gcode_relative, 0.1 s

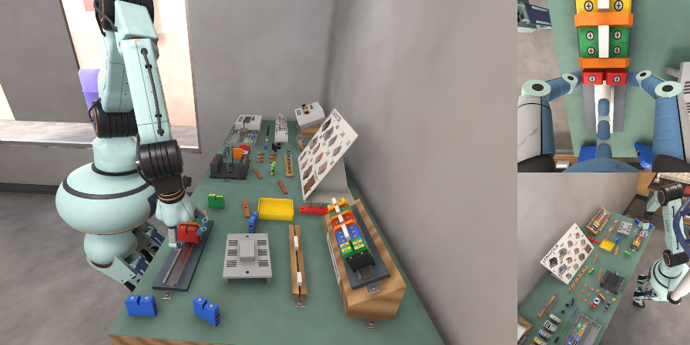R 223 -313 881, 3 22 -97, 77 -62 -12, 50, tips 0 -37 147, 31 21 147, -21 12 144. Base. Camera 369 -856 1328, 8 90 -44, 100 -8 1

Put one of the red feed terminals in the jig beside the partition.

G91 G1 X0.3 Y0.8 Z-2.1 A-0.8 B0.1 C0.0 S38.8
M100 (thumb) 0.0 -1.1 0.3
M100 (index) 0.9 1.3 0.3
M100 (middle) -1.5 0.5 0.1
